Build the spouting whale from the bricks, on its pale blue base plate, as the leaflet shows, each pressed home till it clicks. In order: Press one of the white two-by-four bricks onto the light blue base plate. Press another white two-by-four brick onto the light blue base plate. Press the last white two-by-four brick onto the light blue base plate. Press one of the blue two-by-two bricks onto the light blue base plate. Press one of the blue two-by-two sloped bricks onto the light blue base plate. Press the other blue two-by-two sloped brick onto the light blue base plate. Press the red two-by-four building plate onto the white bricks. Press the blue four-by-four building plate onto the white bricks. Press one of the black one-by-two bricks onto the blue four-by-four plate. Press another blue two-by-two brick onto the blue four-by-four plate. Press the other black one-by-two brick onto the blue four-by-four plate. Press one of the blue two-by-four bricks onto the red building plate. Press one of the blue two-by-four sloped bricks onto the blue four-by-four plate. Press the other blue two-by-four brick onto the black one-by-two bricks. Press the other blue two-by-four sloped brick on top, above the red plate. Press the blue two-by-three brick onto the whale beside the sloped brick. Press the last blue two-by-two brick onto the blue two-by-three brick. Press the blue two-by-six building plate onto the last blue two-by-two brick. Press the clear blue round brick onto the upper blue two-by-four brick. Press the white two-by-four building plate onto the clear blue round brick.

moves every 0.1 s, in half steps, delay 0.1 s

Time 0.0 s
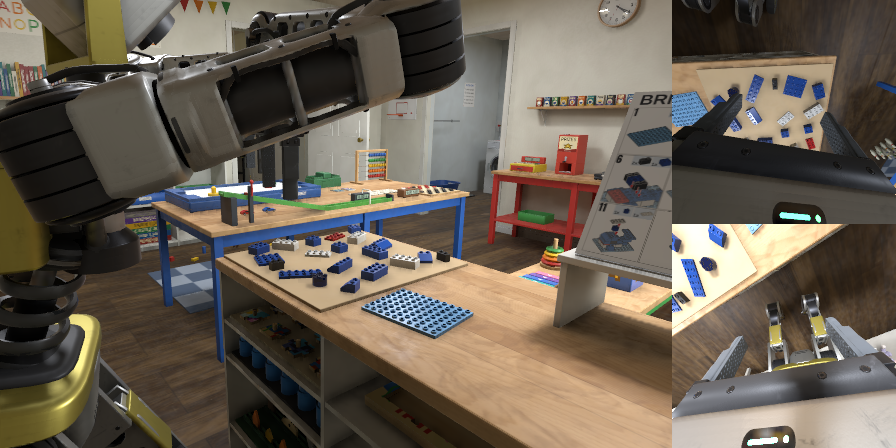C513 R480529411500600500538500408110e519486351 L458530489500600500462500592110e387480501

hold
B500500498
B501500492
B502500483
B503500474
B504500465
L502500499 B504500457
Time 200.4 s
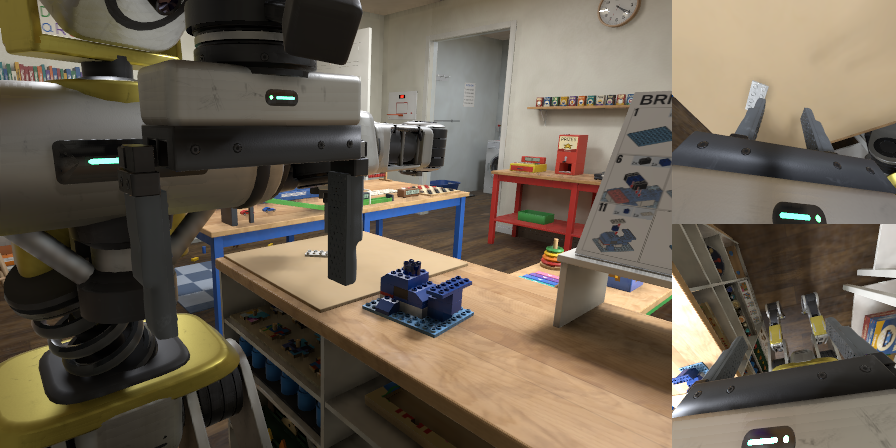C513 R491530308500600500423500437110e444486254 L495569507499600499494499400050e534515447

L471556552502518499500
L491546525504510499500
L502526509
L501510502
hold
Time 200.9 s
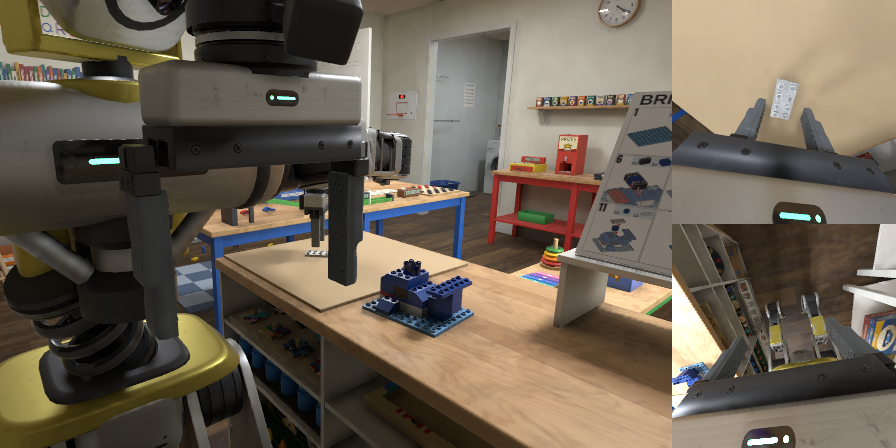C513 R491530308500600500422500437110e444486254 L490579514500600500485500401050e525519451

L502500501
L502502501
L502516501
L502532501
L500534500
L499526502
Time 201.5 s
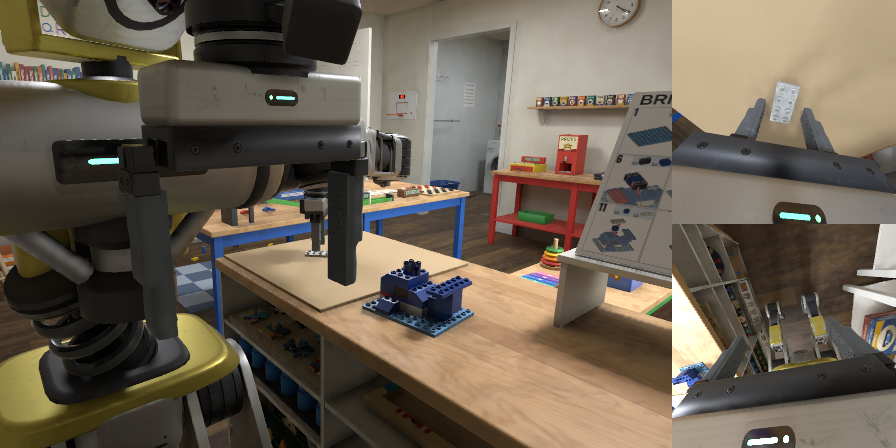C513 R491530308500600500423500437110e445486254 L491583514500600500485500401050e525520451

L500514500
L500506500
hold
hold
L500500500500500500460
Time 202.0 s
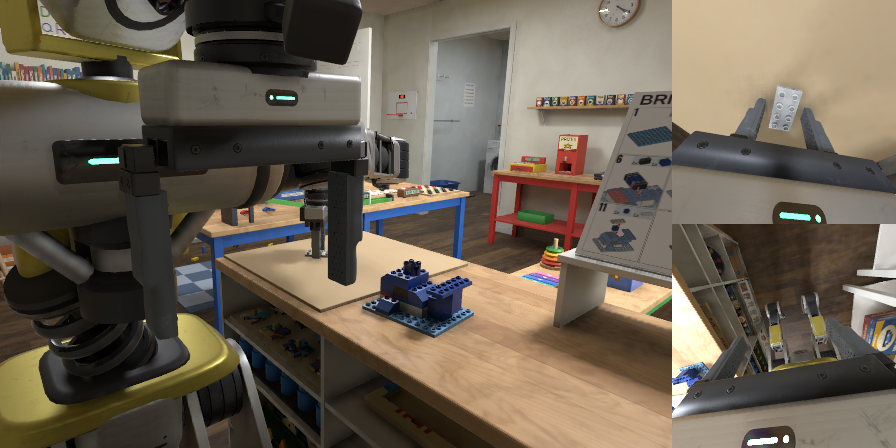C513 R491530308500600500423500437110e445486254 L491586514500600500485500401050e525521451

L500500500500500500460
L500500500500500500460
L500500500500500500490
L500500500500500500490
L500500500500500500490
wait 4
L500470500
L503440497500502500500
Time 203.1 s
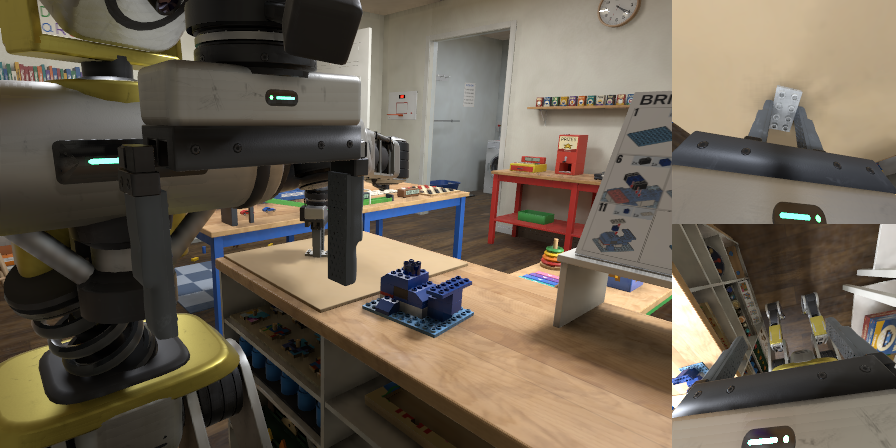C513 R491530308500600500422500437110e445486254 L491586514500600500485500401031e525520451

L515420477500508500500
L530422450498512499500
L548436422498518499500
L560452402498522501500
L567468392498526501500
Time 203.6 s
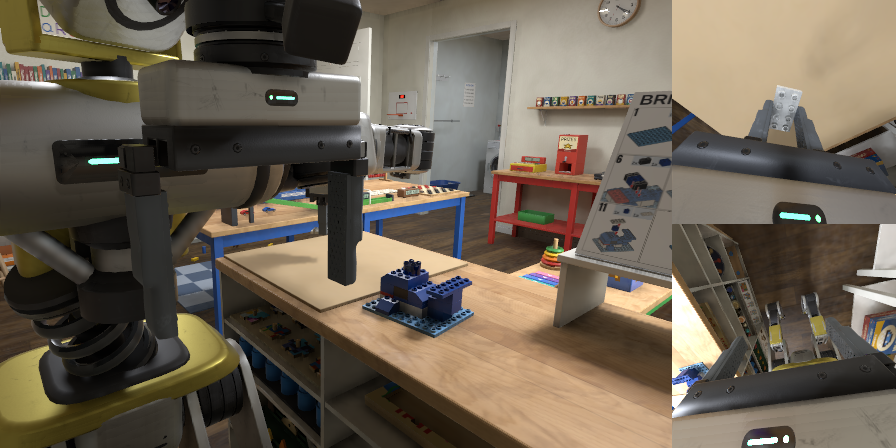C513 R491530308500600500422500437110e445486254 L498567502500600501475501403031e543513441

L568476388498528499500
L567478386498528499500
L567478386498528501500e569476392
L568478388498530501500e559478384
L568480388498530501500e549478375
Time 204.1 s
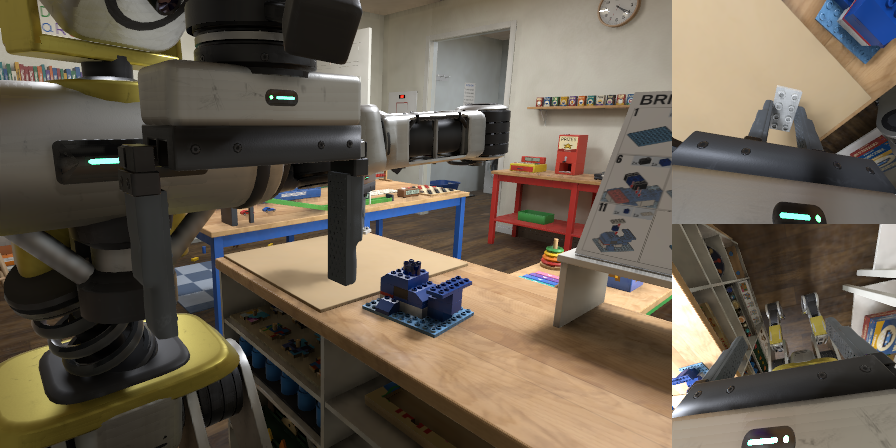C513 R491530308500600500422500437110e445486254 L516560473500600501451501413031e563505413

L567480386498528499500e536478369
L566484388498526499500e526488362
L565500393498522499500
L557516408498518501500
L536530437498514501500
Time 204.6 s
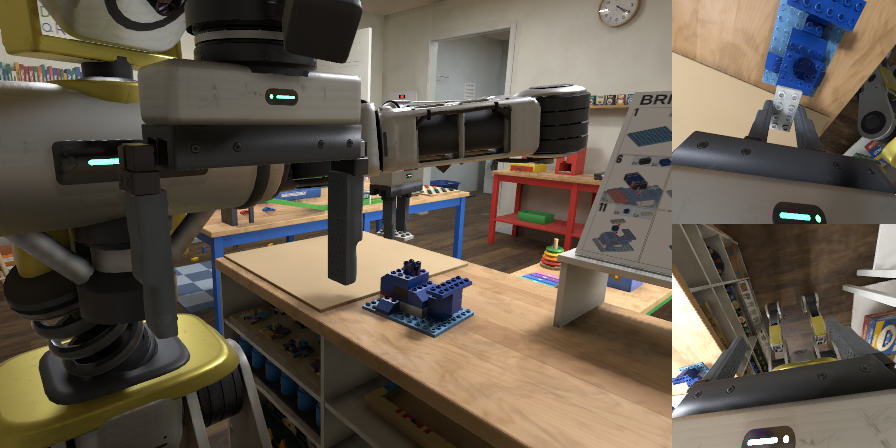C513 R491530308500600500422500437110e445486254 L533557444500600501432501427031e568502377

L517534467498508499500
L507524489
hold
hold
hold
